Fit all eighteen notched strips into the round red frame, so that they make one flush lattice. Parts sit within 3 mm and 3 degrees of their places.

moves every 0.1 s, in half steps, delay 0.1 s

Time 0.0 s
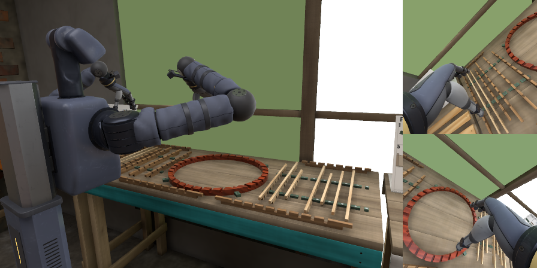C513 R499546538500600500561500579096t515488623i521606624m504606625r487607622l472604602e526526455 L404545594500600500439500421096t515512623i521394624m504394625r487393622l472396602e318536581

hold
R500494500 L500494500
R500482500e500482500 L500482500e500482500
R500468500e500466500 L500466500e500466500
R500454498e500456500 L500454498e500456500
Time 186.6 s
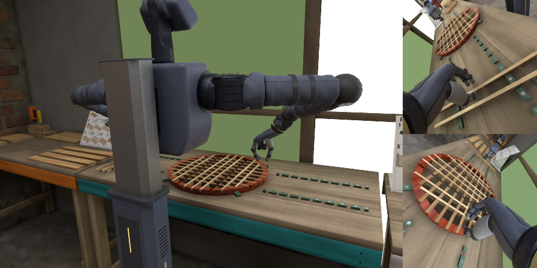C513 R570594536500600500413499550022t515528624i524566626m506565625r491540566l479539560e603519453 L403608621500600500413500550022t515472624i524435626m506435625r491460566l478461559e363526570

R609478449
R609478449
R604480451
R594482457e499492480
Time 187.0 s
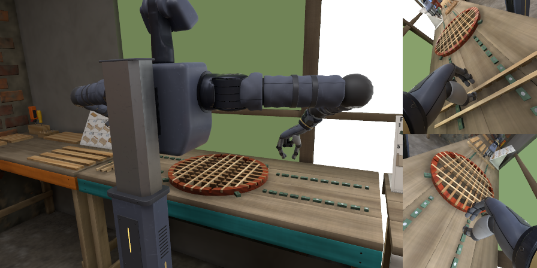C513 R594589524499600500413499550022t515528624i524566626m506565625r491540566l479539560e602519442 L403608621500600500413500550022t515472624i524435626m506435625r491460566l478461559e363526570

R574486466
R553488476
R526494488
R508498497
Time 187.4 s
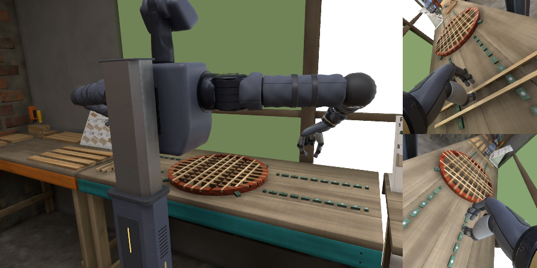C513 R606586519500600500413499550022t515528624i524566626m506565625r491540566l479539560e601518440 L403608621500600500413500550022t515472624i524435626m506435625r491460566l478461559e363526570

hold
hold
hold
hold
L500514500t500495500i500506500m500505500
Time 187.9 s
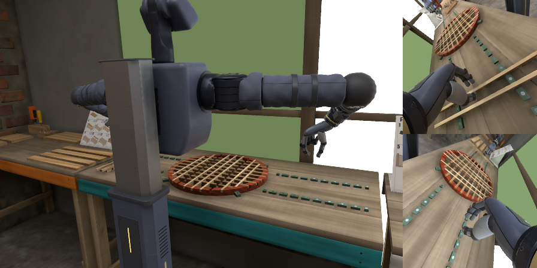C513 R606586519500600500413500550022t515528624i524566626m506565625r491540566l479539560e601518440 L403608622500600500413500550022t515471624i524435626m506435625r491460566l478461559e363526570

L500526500
L500526502i500506500m500505500
L500518502t500495500i500506500m500505500
L500510500i500506500m500505500
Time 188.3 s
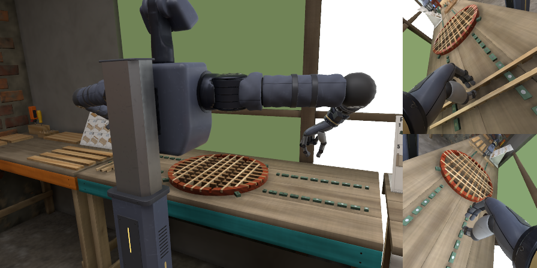C513 R606586519500600500413500550022t515528624i524566626m506565625r491540566l479539560e601518440 L403613622500600500413500550008t515465625i524443626m506442626r491460566l478461559e365528572

Lt500495500i500506500m500505500
Lt499500500i500501500m500506500
L500500500t500495498i499504498m500502499r499500499
Lt501488496i498507497m500504497r499500497l501500498
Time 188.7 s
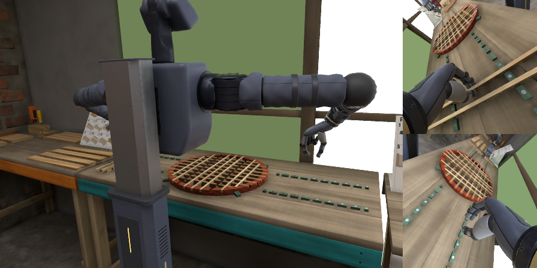C513 R606586519500600500413500550022t515528624i524566626m506565625r491540566l479539560e601518440 L403613622500600500413500550006t515466625i524444626m506445626r490460566l478461559e365528572

Lt502481493i498509496m500506496
Lt502481493r500500497l501500497
Li498510496m499507496r500500497
Ll501501498
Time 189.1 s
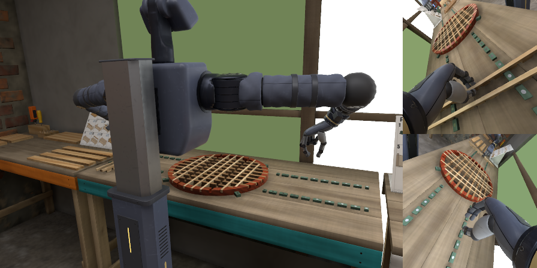C513 R606586519500600500413500550022t515528624i524566626m506565625r491540566l479539560e601518440 L403613622500600500413500550004t516463624i524445626m506444625r490460562l479461556e365528572

Ll501501498
hold
Li498509497
hold
hold
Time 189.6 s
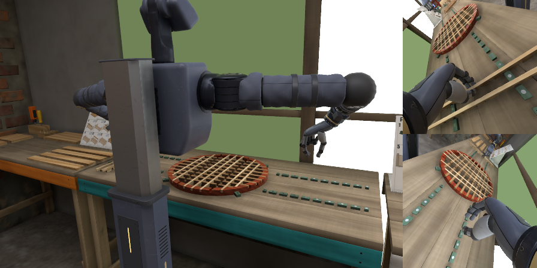C513 R606586519500600500413500550022t515528624i524566626m506565625r491540566l479539560e601518440 L403613622500600500413500550004t516463624i524444626m506444625r490460561l479462555e365528572

hold
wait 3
L500472500
L506444497
L530432483
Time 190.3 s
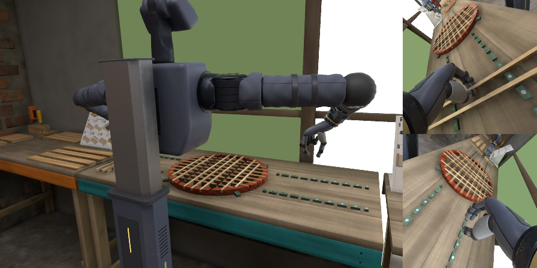C513 R606586519500600500413500550022t515528624i524566626m506565625r491540566l479539560e601518440 L404609622500600500413500550004t516463624i524444626m506444625r490460561l479462555e363526570

L560436466
L588462452
L606488443498500500500e501492504
L614500442
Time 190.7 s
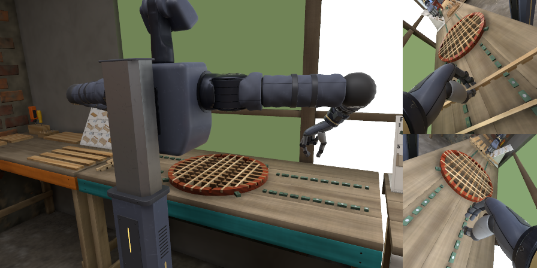C513 R606586519500600500413500550022t515528624i524566626m506565625r491540566l479539560e601518440 L419599613500600500413500550004t515463624i524444626m506444625r490460561l479462555e361522568

L614500442
L612500438
L612498440
L612500442e543508540
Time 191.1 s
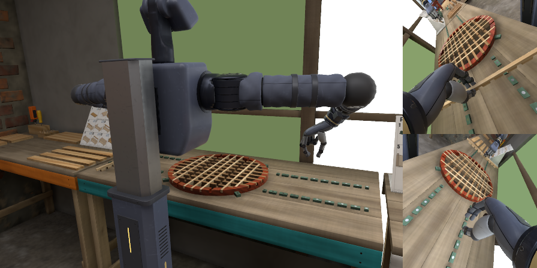C513 R606586519500600500413500550022t515528624i524566626m506565625r491540566l479539560e601518440 L447599599500600500414500550004t515463624i524444626m506444625r490460561l479462555e366525574

L612500440498498500500e553512544
L612498440e562516545
L612500440e572514547
L612500440
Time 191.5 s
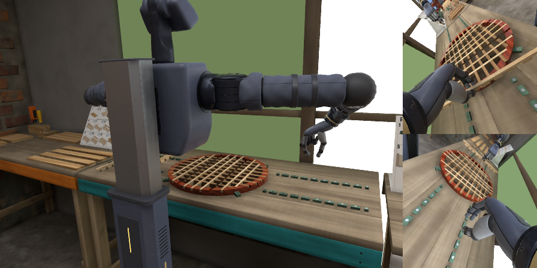C513 R606586519500600500413500550022t515528624i524566626m506565625r491540566l479539560e601518440 L472599586499600499413500550004t515463624i524444626m506444625r490460561l479462555e380527584

L612498440
L605502443
L592508451
L558524469e561514517
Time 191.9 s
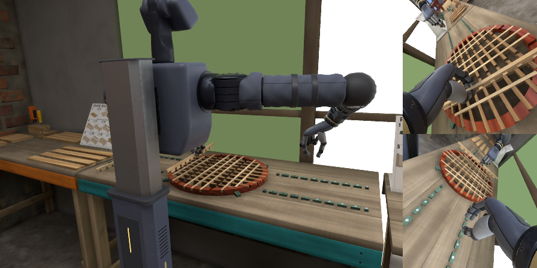C513 R606587519500600500413500550022t515528624i524566626m506565625r491540566l479539560e601518440 L493599575499600499413500550004t515463624i524444626m506444625r490460561l479462555e400532593

L524536486
L506526497
L498508500498500500500
hold
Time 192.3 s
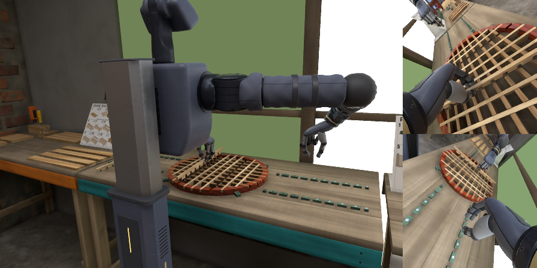C513 R606586519500600500413500550022t515528624i524566626m506565625r491540566l479539560e601518440 L499605572499600499413500549004t515463624i524444626m506444625r490460561l479462555e404534593

hold
L500500500
L500504500
L500506502
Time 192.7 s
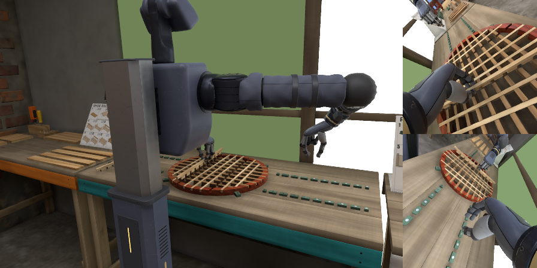C513 R606586519500600500413500550022t515528624i524566626m506565625r491540566l479539560e601518440 L499605572499600498413500550004t515463624i524444626m506444625r490460561l479462555e404534593

L502506502498500500500
L502506502496500503500
L500508502
L500510500
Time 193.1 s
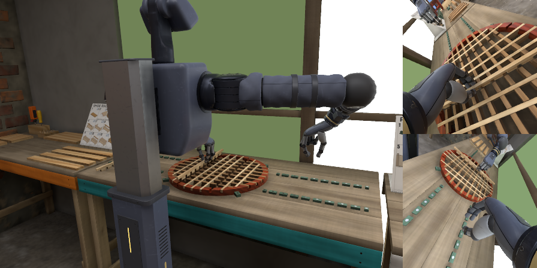C513 R606586519500600500413500550022t515528624i524566626m506565625r491540566l479539560e601518440 L499606572498600497413500550004t515463624i524444626m506444625r490460561l479462555e405535593

L500512498
L500510498
L500510500
L500510502
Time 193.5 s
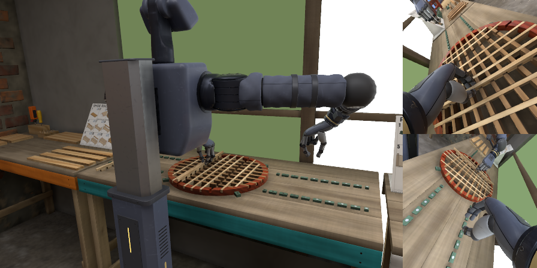C513 R606586519500600500413500550022t515528624i524566626m506565625r491540566l479539560e601518440 L499609572498600496413500550004t515463624i524444626m506444625r490460561l479462555e406536593

L500510500
L500508500
hold
L498504500m500505498l500501500
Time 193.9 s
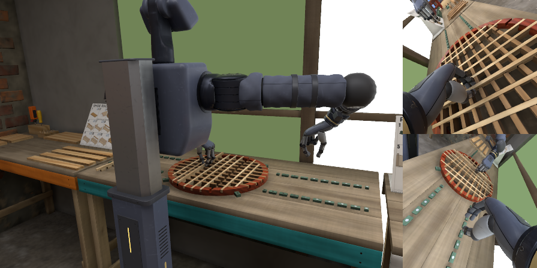C513 R606586519500600500413500550022t515528624i524566626m506565625r491540566l479539560e601518440 L499610572498600496413500550004t515463624i524445626m506444625r490460561l479462555e406537593

hold
hold
Lt501491497i499505498m500503498
L498500498t500501500i500501500m500501500l500499500
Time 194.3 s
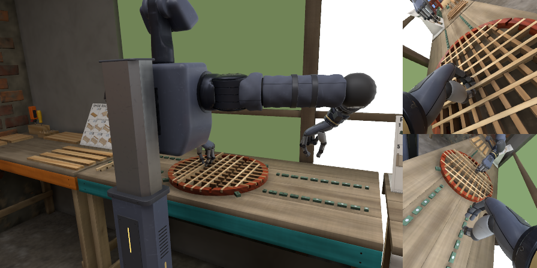C513 R606586519500600500413500550022t515528624i524566626m506565625r491540566l479539560e601518440 L499611572498600496413500550004t516463624i524445626m506444625r490460561l479462555e406537593

L500498498t500502500i500499500m500499500
L500496498t500502500i500497500m500497500
L496490499504500497500t500503500i500495500m500496500
L492484501507500495500t500506500i501489500m500493500r500500501l501500501
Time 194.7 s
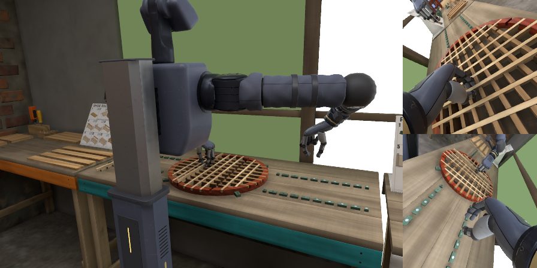C513 R606587519500600500413500550022t515528624i524566626m506565625r491540566l479539560e601518440 L499610572498600497413500550009t515466624i524443626m506442625r490460561l478462555e405537593

L487484506t500505500i500492500m500494500r500500502l500500503
L481490511
L483500511502500500500i499500499r500500502l500499503
L491510505r500500502l501500502
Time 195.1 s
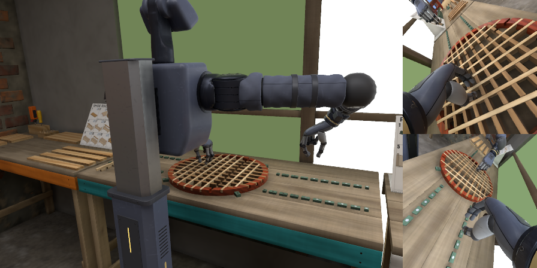C513 R606586519500600500413500550022t515528624i524566626m506565625r491540566l479539560e601518440 L496608574500600500413500550021t515471624i524434626m506435625r490460563l478461558e401535592

L496514503500500500500r500500502l501500502
L498514502r500500502
hold
hold
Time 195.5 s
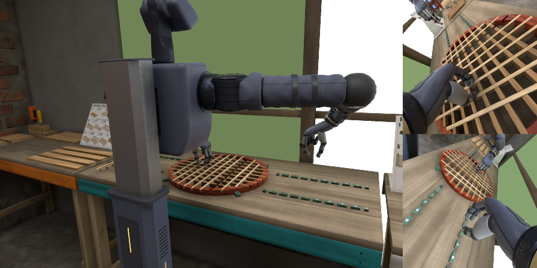C513 R606586519500600500413500550022t515528624i524566626m506565625r491540566l479539560e601518440 L495610574500600500413500550021t516472624i524435625m506435625r490460566l479462560e401536592

L500494500t499500500
L498484500e498486502
L490468504
L476460512
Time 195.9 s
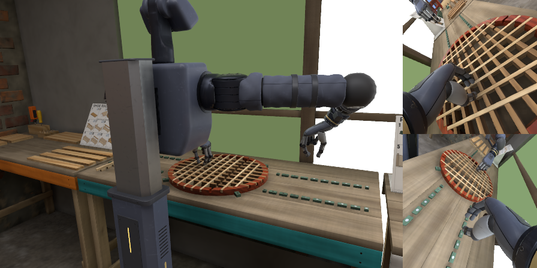C513 R606586519500600500413500550022t515528624i524566626m506565625r491540566l479539560e601518440 L495608574500600500413500550021t515471624i524435625m506435625r490460566l479461560e400534592

L440470530
L408488549
L391498555
L388500558e416478456
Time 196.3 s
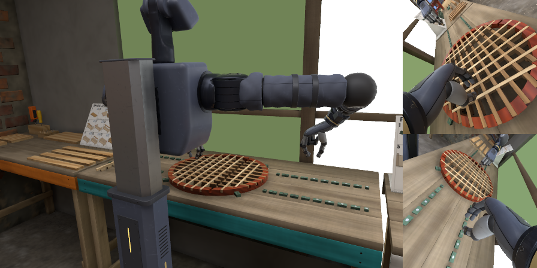C513 R606587519500600500413500550022t515528624i524566626m506565625r491540566l479539560e601518440 L480603582500600501413500549021t515471624i524435625m506435625r490460566l479461560e383530585

L390500558
L392500557
L391502555
L389502556
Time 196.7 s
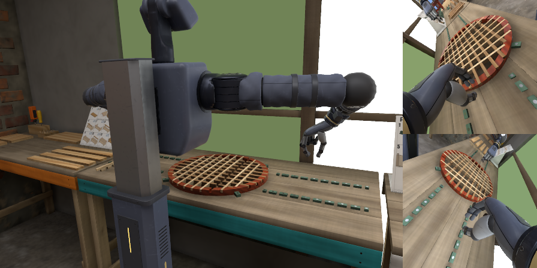C513 R606586519500600500413500550022t515528624i524566626m506565625r491540566l479539560e601518440 L455602595501600500413500549021t515471624i524435625m506435625r490460566l479461560e368526576

L390500558
L390500558
L392500557
L392500557
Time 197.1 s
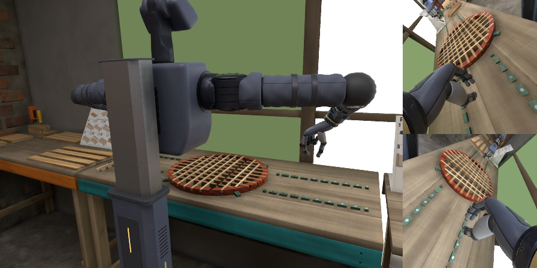C513 R606586519500600500413500550022t515528624i524566626m506565625r491540566l479539560e601518440 L427602609501600500413500549021t515471624i524435625m506435625r490460566l479461560e361524569

L390500558
L389502556
L399504552e508498511
L412508546
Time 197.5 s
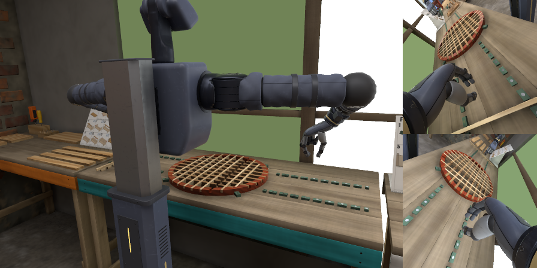C513 R606586519500600500413500550022t515528624i524566626m506565625r491540566l479539560e601518440 L403603621501600500413501549021t515471624i524435625m506435625r490460566l479461560e361523569

L442518533
L472532515
L491524505
hold
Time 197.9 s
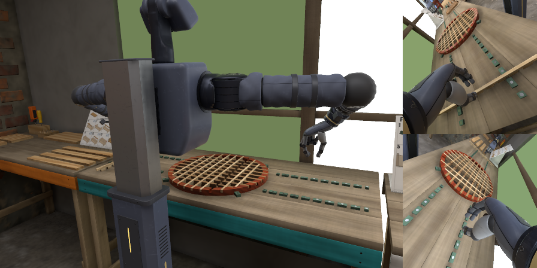C513 R606586519500600500413500550022t515528624i524566626m506565625r491540566l479539560e601518440 L395607626501600500413500550021t515471624i524435625m506435625r490460566l479461560e364526572

hold
hold
L500514500t500496500i500503500m500504500
L500526502
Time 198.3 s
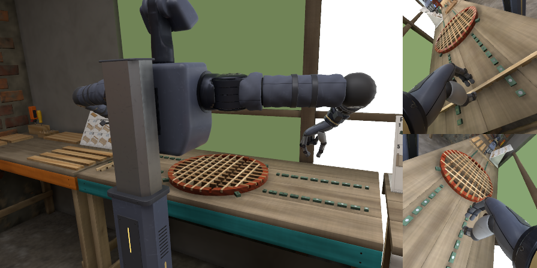C513 R606586519500600500413500550022t515528624i524566626m506565625r491540566l479539560e601518440 L395608626500600500413500550021t515471624i524435625m506435625r490460566l479461560e365526572

L500526502t500496500i500503500m500505500
L500520500t500496500i500504500m500505500
Lt500496500m500505500
Lt500496500i500504500m500505500
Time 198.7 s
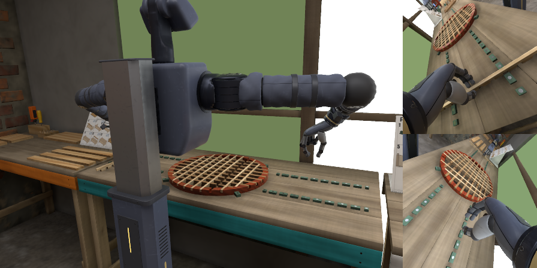C513 R606586519500600500413500550022t515528624i524566626m506565625r491540566l479539560e601518440 L395613626500600500413500550010t515466624i524440625m506442625r490460566l479461560e366528573

Lt500496500i500504500m500505500
Lt500501500m500500499
Li500504500m500499499
Lt500497499i500499500m500502499
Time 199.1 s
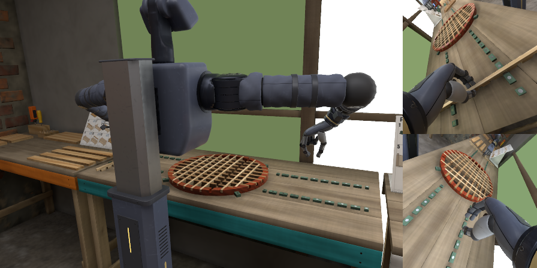C513 R606586519500600500413500550022t515528624i524566626m506565625r491540566l479539560e601518440 L395613626500600500413500550007t515466625i524443625m507443625r490460566l479461560e366528573

Lt501490497i499502499m499506498r500500499l500499499
Lt501483495i499504498m499508497r500500497l501500498
Lt502482494i499507497m499509496l501500497
hold
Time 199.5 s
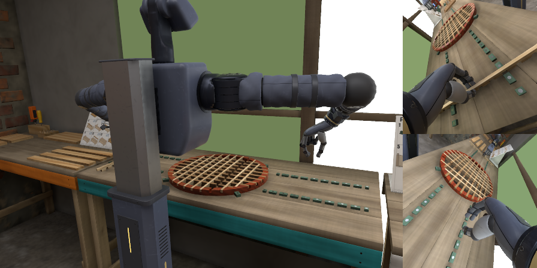C513 R606586519500600500413500550022t515528624i524566626m506565625r491540566l479539560e601518440 L395613626500600500413500550004t515463624i524444625m506444625r490460564l479461558e366528573

Lt502484495l501500497
Li498507498l501501498
hold
Ll500501499
hold
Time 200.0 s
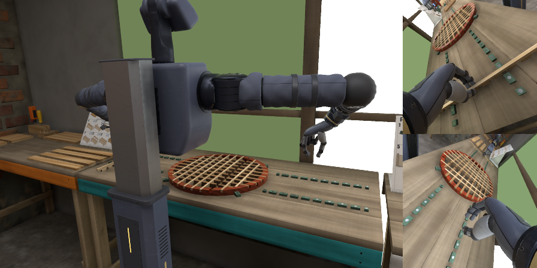C513 R606586519500600500413500550022t515528624i524566626m506565625r491540566l479539560e601518440 L395613626500600500413500550004t515463624i523444625m506444625r490460563l479463555e366528573

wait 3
L500474500
L506448497
L526434486
L552436472
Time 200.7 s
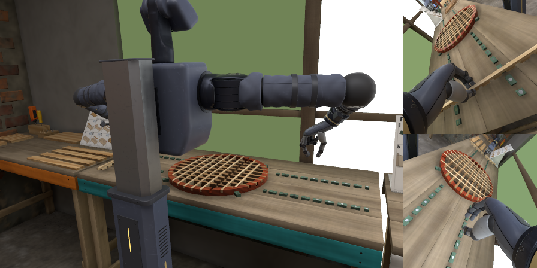C513 R606586519500600500413500550022t515528624i524566626m506565625r491540566l479539560e601518440 L397604625500600500413500550004t515463624i523443625m506444625r490460563l479463555e363524570

L580460457
L601486446498500500500
L606498443
L606500443
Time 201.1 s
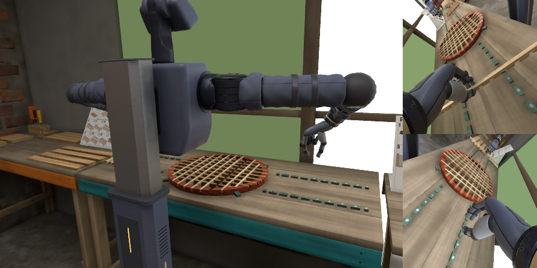C513 R606586519500600500413500550022t515528624i524566626m506565625r491540566l479539560e601518440 L415599615499600500413499550004t515463624i523443625m506444625r490460563l479463555e360522567

L608500443
L608500443e520502523
L606500443
L606500443
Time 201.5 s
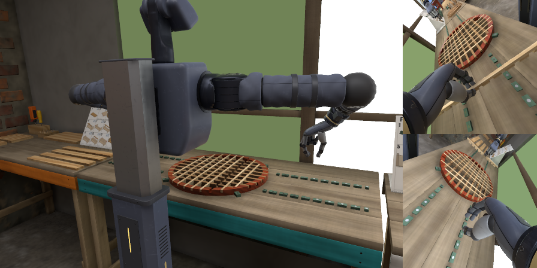C513 R606586519500600500413500550022t515528624i524566626m506565625r491540566l479539560e601518440 L439599603499600500413499550004t515463624i523443625m506444625r490460563l479463555e364523572

L606500441
L606498443
L606500443498500500500e560516545
L606500443e570514548
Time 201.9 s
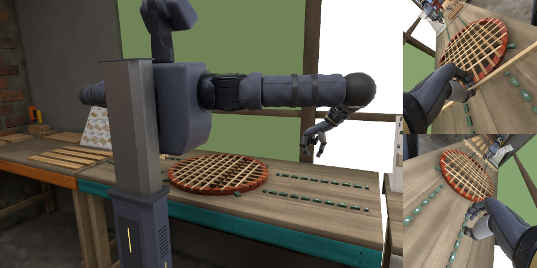C513 R606586519500600500413500550022t515528624i524566626m506565625r491540566l479539560e601518440 L466599588499600499413500550004t515463624i523443625m506444625r490460563l479463555e375527581

L606498443e574512545
L606500441e584512544
L606500443e593514540
L606500443e601512535
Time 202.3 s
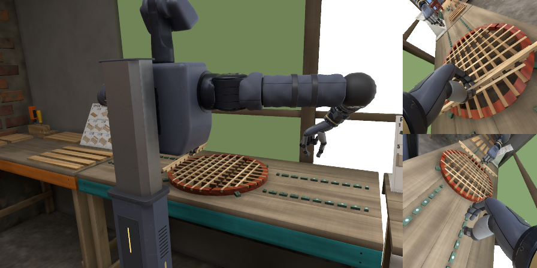C513 R606586519500600500413500550022t515528624i524566626m506565625r491540566l479539560e601518440 L486599577499600499413499550004t515463624i523443625m506444625r490460563l479463555e394530591

L606498443e606510528
L606498443e613510521
L606500443e613510513
L605500443
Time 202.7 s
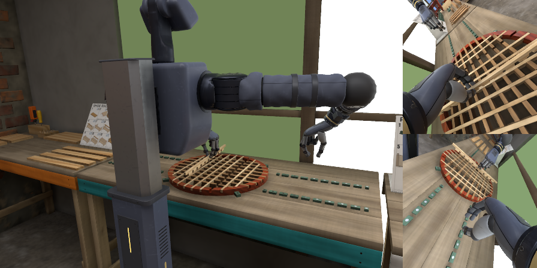C513 R606587519500600500413500550022t515528624i524566626m506565625r491540566l479539560e601518440 L513599563499600499413499550004t515463624i523443625m506444625r490460563l479463555e419532596

L597502446
L584508455
L552524472
L521536489
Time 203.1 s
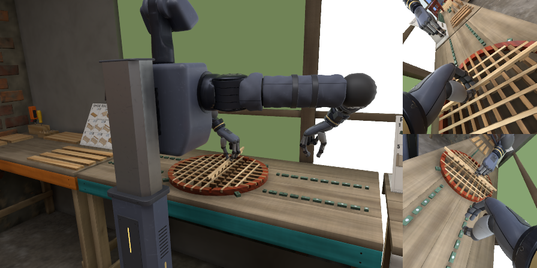C513 R606586519500600500413500550022t515528624i524566626m506565625r491540566l479539560e601518440 L531600554499600499413499550004t515463624i523443625m506444625r490460563l479463555e439536594

R498500500 L502526500
hold
hold
hold
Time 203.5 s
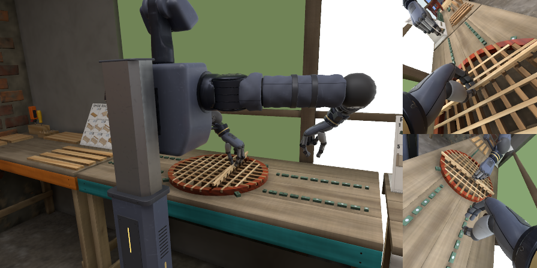C513 R606587519500600500413500550022t515528624i524566626m506565625r491540566l479539560e601518440 L532605553499600499413500550004t515463624i523443625m506444625r490460563l479463555e440538593

L500500500498500500500
hold
L500502500500502500500
L500502500500506500500
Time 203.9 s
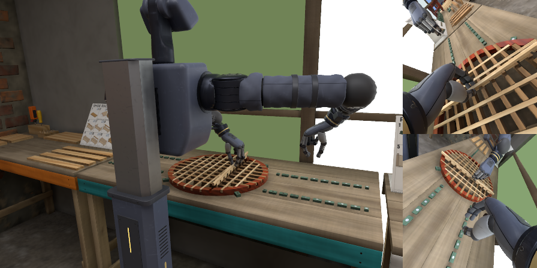C513 R606587519500600500413500550022t515528624i524566626m506565625r491540566l479539560e601518440 L532605553499600498413500550004t515463624i523443625m506444625r490460563l479463555e440539593

L500504500500508500500
L500504500500506500500
L500504500500504500500
L500506500e504496499
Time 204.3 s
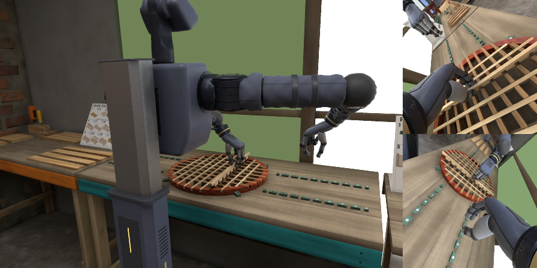C513 R606587519500600500413500550022t515528624i524566626m506565625r491540566l479539560e601518440 L532606553499600498416500554004t515463624i523443625m506444625r490460563l479463555e440539593

L500508500
L500508500
L500508498
L500508500
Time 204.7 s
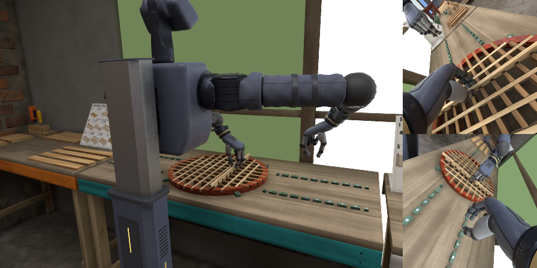C513 R606587519500600500413500550022t515528624i524566626m506565625r491540566l479539560e601518440 L532608553499600499416500554004t515463624i523443625m506444625r490460563l479463555e441540592

L498508500
L498508500
L500508500
L500508500
